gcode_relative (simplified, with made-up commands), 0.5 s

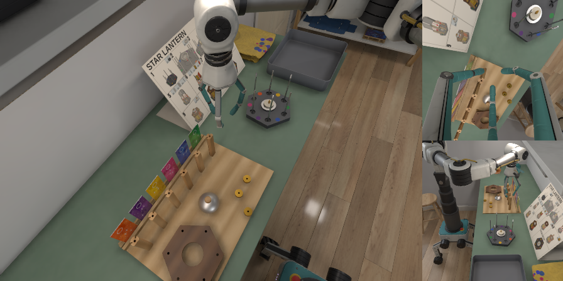R 528 -278 183, 0 0 -100, -99 13 0, 47, tips 0 -30 200, 26 15 199, -26 15 200. Base. Camera 312 67 706, 33 -41 -85, -86 -51 -8

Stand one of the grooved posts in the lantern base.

G91 G1 X7.3 Y27.0 Z-35.1 A0.0 B-0.1 C3.5 S47.0
